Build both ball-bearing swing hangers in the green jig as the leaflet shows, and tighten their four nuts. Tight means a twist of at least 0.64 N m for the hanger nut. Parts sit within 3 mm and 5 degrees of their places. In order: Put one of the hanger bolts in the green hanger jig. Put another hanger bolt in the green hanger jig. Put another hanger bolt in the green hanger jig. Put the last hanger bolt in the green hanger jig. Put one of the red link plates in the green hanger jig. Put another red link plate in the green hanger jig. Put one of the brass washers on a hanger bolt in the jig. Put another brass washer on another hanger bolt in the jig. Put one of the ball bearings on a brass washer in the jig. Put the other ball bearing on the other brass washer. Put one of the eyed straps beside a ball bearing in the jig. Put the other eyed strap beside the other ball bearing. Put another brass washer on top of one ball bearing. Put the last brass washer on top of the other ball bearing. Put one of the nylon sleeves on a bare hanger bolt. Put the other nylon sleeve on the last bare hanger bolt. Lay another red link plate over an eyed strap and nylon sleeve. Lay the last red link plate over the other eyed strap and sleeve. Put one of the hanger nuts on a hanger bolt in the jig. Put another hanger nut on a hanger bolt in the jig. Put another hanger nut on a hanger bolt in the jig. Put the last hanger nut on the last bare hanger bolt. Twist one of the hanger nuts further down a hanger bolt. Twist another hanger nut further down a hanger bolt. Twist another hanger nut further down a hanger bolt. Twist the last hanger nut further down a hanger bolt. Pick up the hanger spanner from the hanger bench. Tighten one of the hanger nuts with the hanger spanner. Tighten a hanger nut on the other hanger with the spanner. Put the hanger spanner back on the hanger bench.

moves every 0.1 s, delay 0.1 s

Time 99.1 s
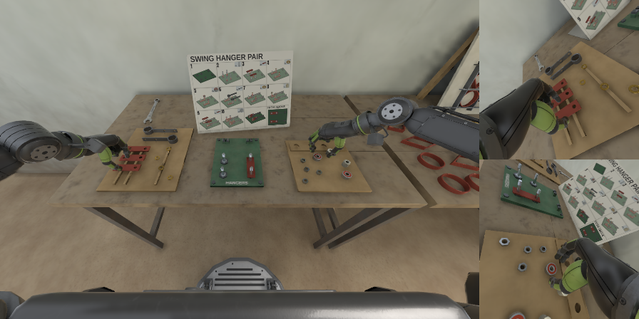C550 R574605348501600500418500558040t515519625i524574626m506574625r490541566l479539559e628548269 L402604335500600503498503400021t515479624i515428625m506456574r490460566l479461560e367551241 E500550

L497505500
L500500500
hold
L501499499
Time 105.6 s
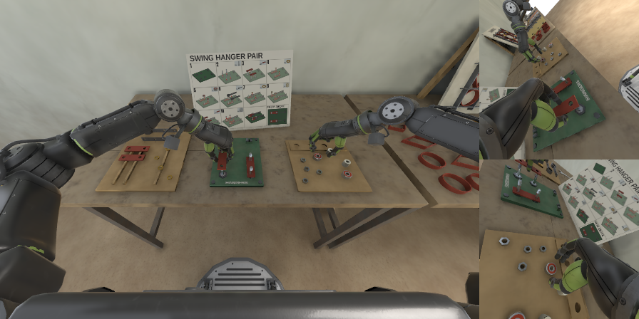C550 R574605348500600500418500558040t515519625i524574626m506574625r490541566l479539559e627548269 L488600335503600503400503498013t515474624i515436625m507455562r490457556l478458551e398564298 E500550

L498499499
hold
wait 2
L499500500500501500500
L499502500
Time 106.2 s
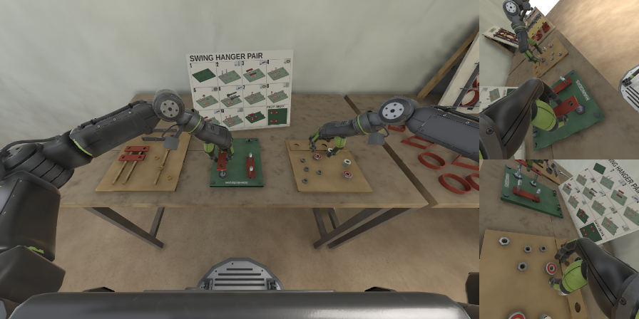C550 R574605348500600500418500558040t515519625i524574626m506574625r490541566l479539559e627548269 L488600335503600503400504498013t515474624i515436625m507455562r490457556l478458551e398564298 E500550

L499502500500501500500
L499502500
L500501500
L500502500
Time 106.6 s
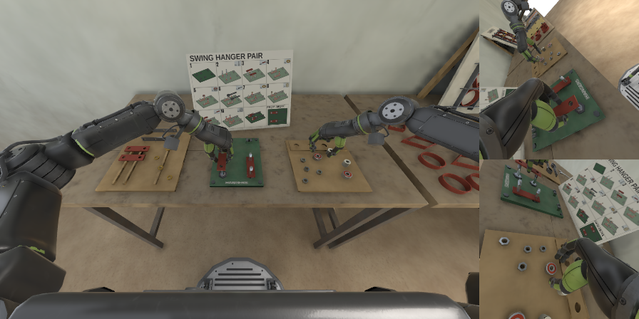C550 R574605348500600500418500558040t515519625i524574626m506574625r490541566l479539559e627548269 L488601335503600503400503499013t515474624i515436625m507455562r490457556l478458551e398565298 E500550

L499502499
L499501499
L499500499
hold
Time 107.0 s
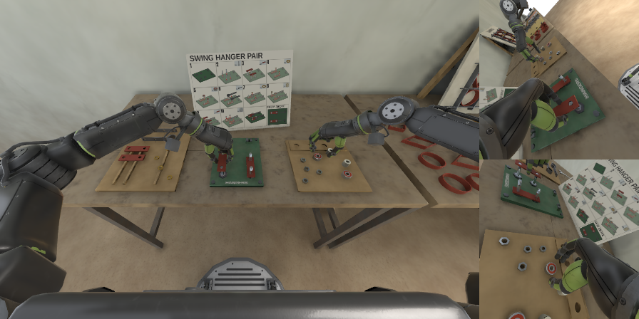C550 R574605348500600500418500558040t515519625i524574626m506574625r490541566l479539559e627548269 L488602336503600503400503499013t515474624i515436625m507455562r490457556l478458551e398565298 E500550

hold
hold
L499504499
L499510499t500484496
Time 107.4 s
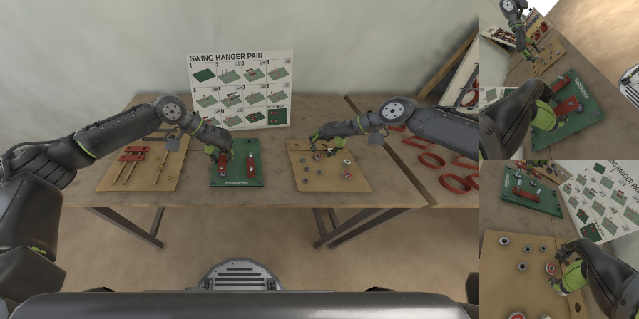C550 R574605348500600500418500558040t515519625i524574626m506574625r490541566l479539559e627548269 L488603335503600503400503499013t515474624i515436625m507455562r490457556l478458551e398566297 E500550

L499513499e499503498
L499513499
L499512499
L499509499
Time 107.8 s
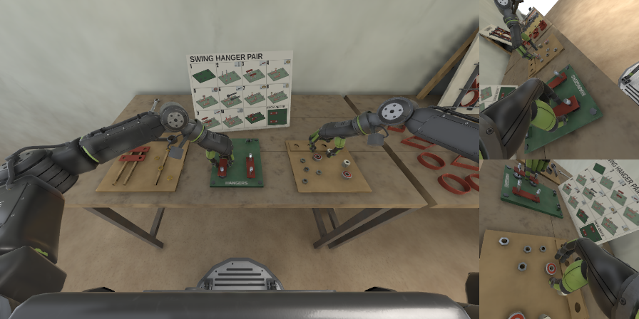C550 R574605348500600500418500558040t515519625i524574626m506574625r490541566l479539559e627548269 L488610335503600503400503499013t514474624i515436625m507455562r490457556l478458551e398568297 E500550

L500504499
hold
hold
Lt501488497i502511497
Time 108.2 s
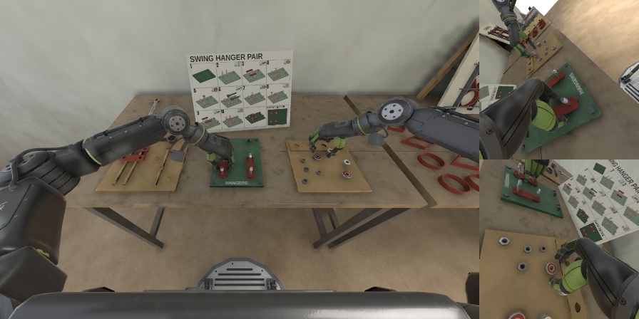C550 R574605348500600500418500558040t515519625i524574626m506574625r490541566l479539559e627548269 L488611335503600503400503499013t514474624i515436625m507455562r490457556l478458551e398569297 E500550

Lt501496499i501504499
Lt500501500i500499500
Lt500503500i500497500
Lt500505500i500495500
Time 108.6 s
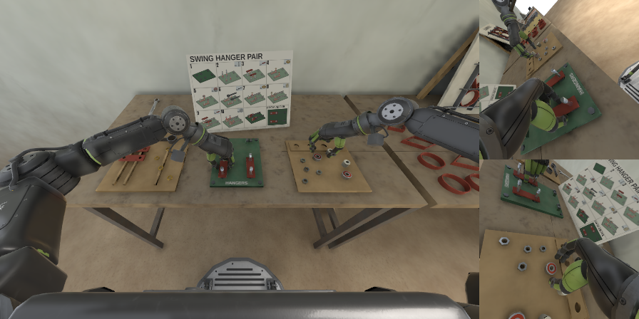C550 R574605348500600500418500558040t515519625i524574626m506574625r490541566l479539559e627548269 L488611335503600503400503499015t514475624i515434626m507455562r490457556l478458551e398569297 E500550

Lt500506500i500494500m500501505r500502504l501502503
Lt501505500m500502507l500501503
Li500498500m500502508r500502507l501502505
L499497499m499500506r500500504l500501503
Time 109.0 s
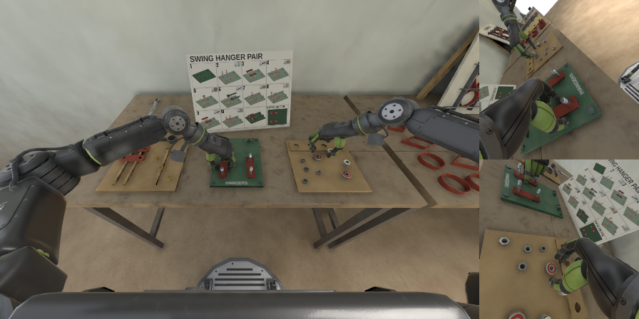C550 R574605348500600500418500558040t515519625i524574626m506574625r490541566l479539559e627548269 L488611335503600503400503499022t515480624i515428626m507457569r490459560l478459554e398569297 E500550

L499487499m499500505r500500503
L499476499t500499500r500500502l500500502
L499470499t500498500m500500502r500500502
L497468499r500500502
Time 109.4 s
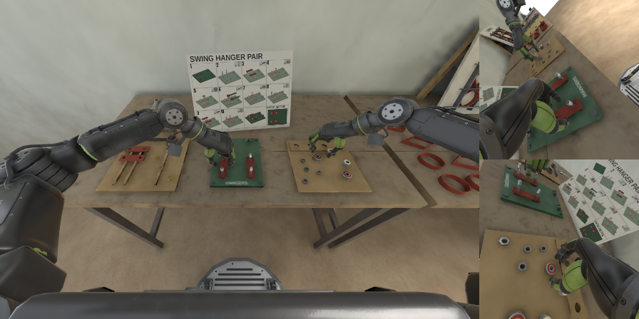C550 R574605348500600500418500558040t515519625i524574626m506574625r490541566l479539559e627548269 L488603335503600503400503499022t515480624i515428626m506457573r490459564l478460557e398565298 E500550

L488467499t500498500r500500502l500500502
L478468499
L476472499r500501501
L480477499r500501501
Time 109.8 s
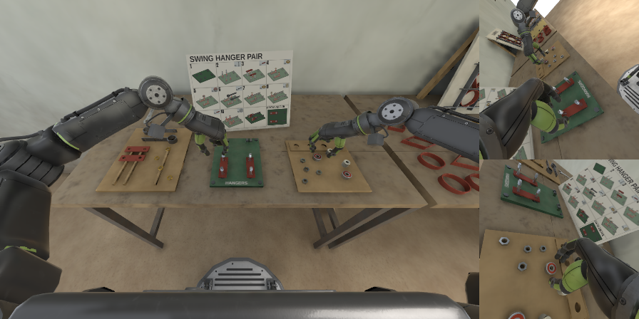C550 R574605348500600500418500558040t515519625i524574626m506574625r490541566l479539559e627548269 L480589335504600503400504499021t515478624i515428626m506457574r490459566l478460559e394560295 E500550

L489487499l501501501e494491496
L496495499
hold
hold
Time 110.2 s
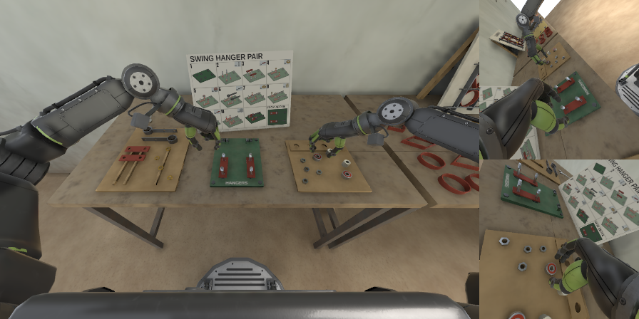C550 R574605348500600500418500558040t515519625i524574626m506574625r490541566l479539559e627548269 L478586335503600503400503499021t515478624i515428626m506457574r490460566l479461560e392558294 E500550

hold
Lt500504501i500495501
Lt499514502i499484502
Lt500525501i500473500
Lt500529498i500474497
Li501482496
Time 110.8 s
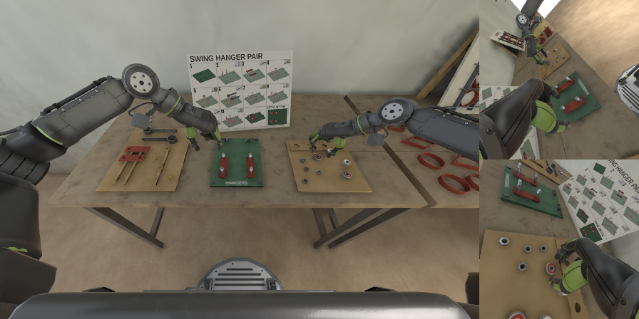C550 R574605348500600500418500558040t515519625i524574626m506574625r490541566l479539559e627548269 L478586335503600503400503499056t515501626i515402626m506457574r490460566l479461560e392558294 E500550

Lt500511497
hold
hold
hold
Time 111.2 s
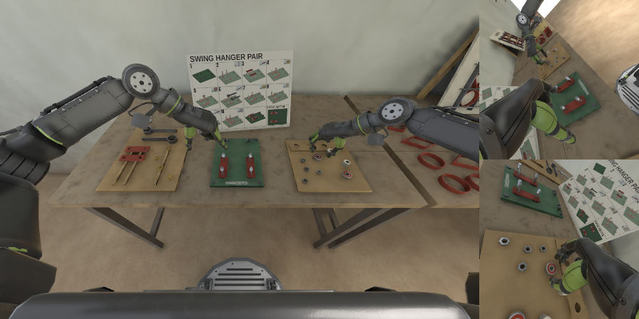C550 R574605348500600500418500558040t515519625i524574626m506574625r490541566l479539559e627548269 L478586335503600503400503499069t515512623i516398625m506457574r490460566l479461560e392558294 E500550

hold
hold
L492501501500494501500t500492502i499504501
L483503503500488502500t500484501i499512501
L474504504501481504500t500484499
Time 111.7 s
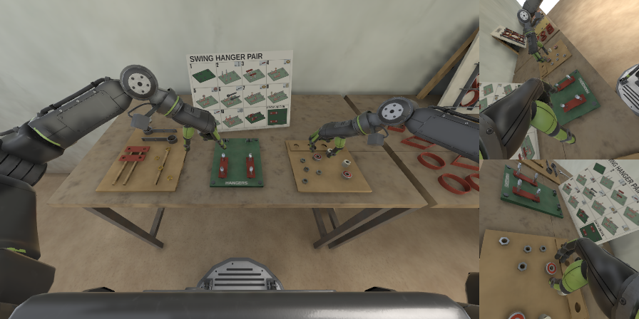C550 R574605348500600500418500558040t515519625i524574626m506574625r490541566l479539559e627548269 L474587336501600503401502490060t515505624i515403626m506457574r490460566l479461560e390557292 E500550

L468506505501476505500t500488496i500507499
L462509507502471505500t500491490i500506491
L458512509503468506500t501489484i500509486
L457513509503467507500t501490486i501510483
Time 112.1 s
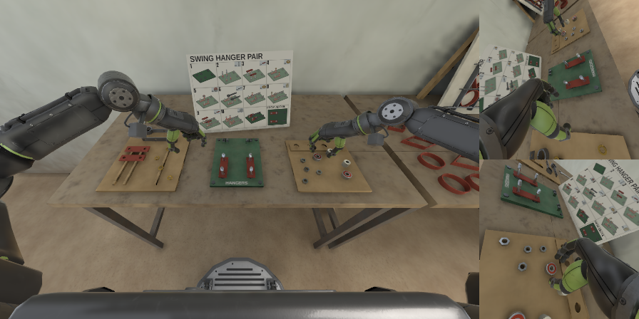C550 R574605348500600500418500558040t515519625i524574626m506574625r490541566l479539559e628548269 L456592341490599504417494445034t516487612i515418616m506457574r490460566l479461560e381556282 E500550

L457514509504466507500t501489491i501509489
L456516509505466507500t501490497i502510495
L457517509506467506500t500498499i500502498l500500499
L459518509507468506500t501491497i502510496m500500498r500500498l500499498
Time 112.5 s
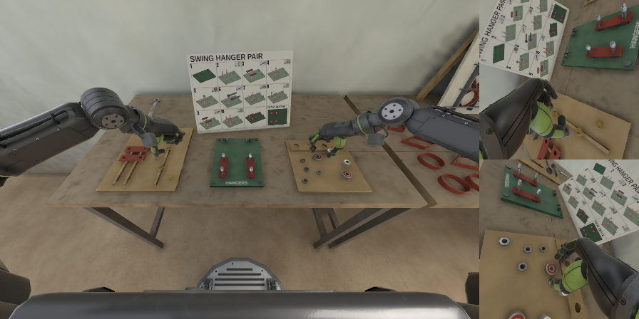C550 R574605348500600500418500558040t515519625i524574626m506574625r490541566l479539559e628548269 L439599345480598503450493414020t517477607i517427608m506457574r490460566l479461560e376556274 E500550

L461517509507470506500t500500499i500503500m500500501r499500500l500499500e497501494
L468515507506476506500t500499500i500503501m500500501l500500501e499501498
L475512505505481505500t500502501r500500501e500506499
L484514503503488503500t500493499i501508497m500500498r500499498l500500499e501508500
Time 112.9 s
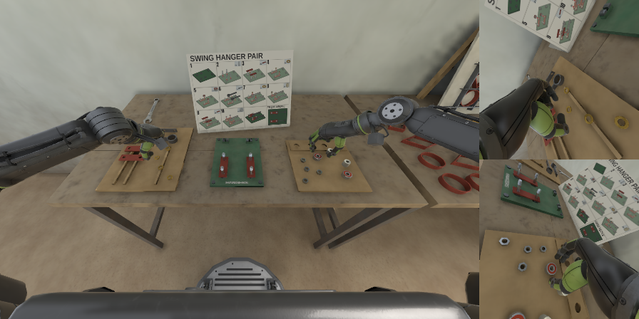C550 R574605348500600500418500558040t515519625i524574626m506574625r490541566l479539559e628548269 L424606348471596503486498401017t517476606i517431608m506457574r490460566l479461560e375558272 E500550

L492515501502494502500t500499501i500501500m500499500r501500500l501500500e501504501
L497510500i500499501e501504501
Lm500500501r500500501l500500501e500502500
Lt500502500
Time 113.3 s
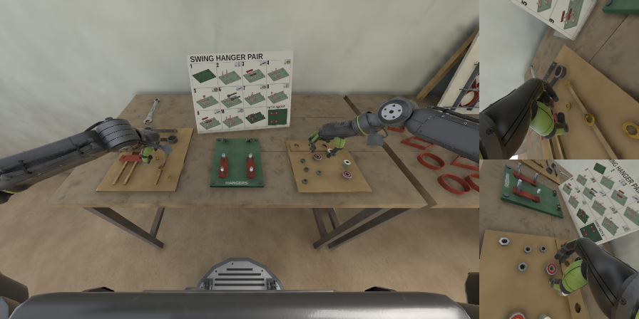C550 R574605348500600500418500558040t515519625i524574626m506574625r490541566l479539559e628548269 L422610349469595503491500400016t517475607i517432608m506456574r490460566l479461560e376560272 E500550

Li500499500
hold
L500499499
hold
L501499499
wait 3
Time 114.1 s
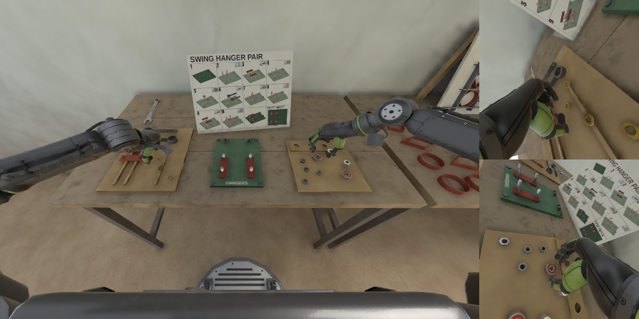C550 R574606348500600500418500558040t515519625i524574626m506574625r490541566l479539559e628548269 L422610349469595503491500400016t517475606i517431608m506457574r490460566l478461560e376560272 E500550

L502508500
L504516501500500499500
L503516501
L501511500
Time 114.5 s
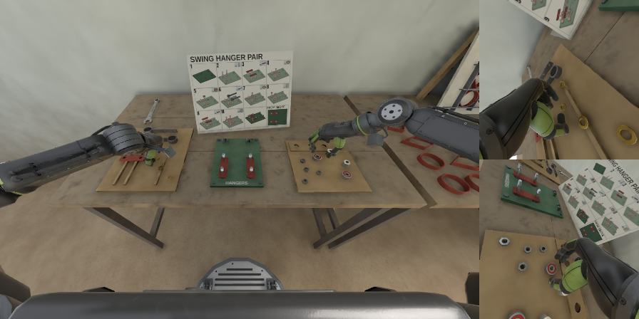C550 R574606348500600500418500558040t515519625i524574626m506574625r490541566l479539559e628548269 L423616349470595502491500400017t517475606i517431608m506457574r490460566l478461560e377562273 E500550

L500505499
hold
hold
Lt501495500i500505500
hold
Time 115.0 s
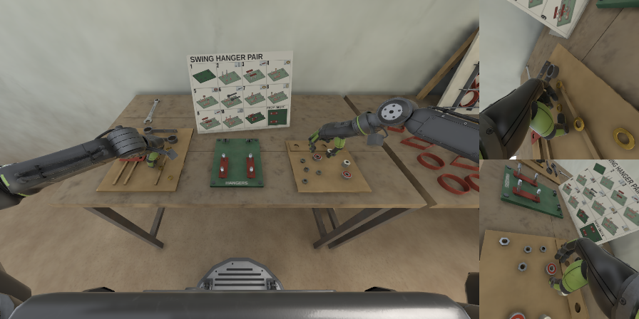C550 R574605348500600500418500558040t515519625i524574626m506574625r490541566l479539559e628548269 L424617349470595503491500400016t517475606i517431607m506457574r490460566l478461560e377563273 E500550

hold
L500501498i500504501
Lt500499500i500504501
Lt500499500i500504501
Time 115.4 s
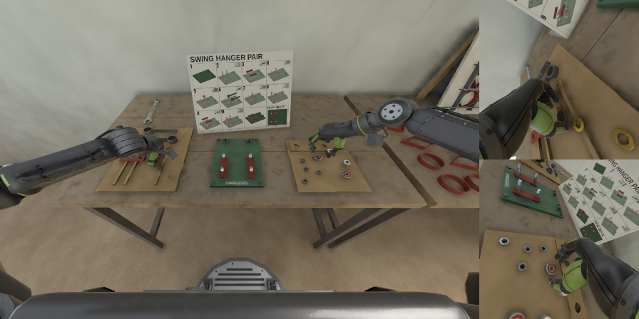C550 R574606348500600500418500558040t515519625i524574626m506574625r490541566l479539559e627548269 L424617349470595503491500400008t518470606i518437608m506457574r490460566l478461560e377563273 E500550

Lt500497500i501505500
Lt500497500i501505500
Lt500496500i501505500
Lt500500499i500500501
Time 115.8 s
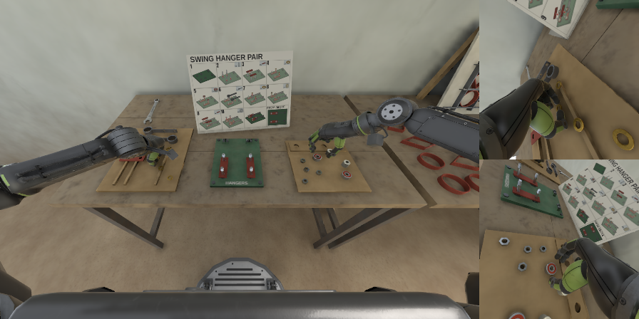C550 R574606348500600500418500558040t515519625i524574626m506574625r490541566l479539559e627548269 L424617350470595503491500400004t517468607i518440608m506457574r490460566l478461560e377563273 E500550

Lt500499499i500502499m500500499r500500499l501500499
Lt500497498i500503498m500500497r500500497l501500497
L499501498
L499498498i501504499m500500497r500500497
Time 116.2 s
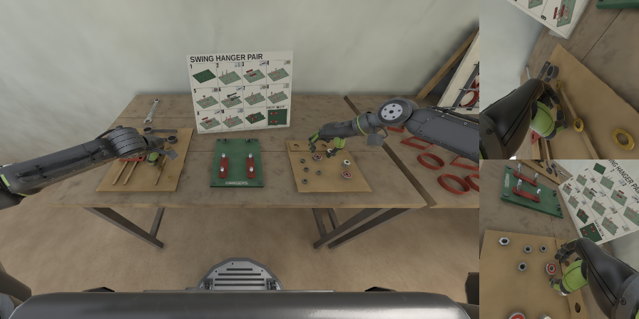C550 R574606348500600500418500558040t515519625i524574626m506574625r490541566l479539559e627548269 L424617349470595503491500400004t517468606i518440607m506457571r490460563l479461557e377563273 E500550

L499494499m500500497r500500497l500500497
L499489499m500500497
L499488499i500502500m500500497r500500497
L500492499t501498500m500500497r500499498l500499498
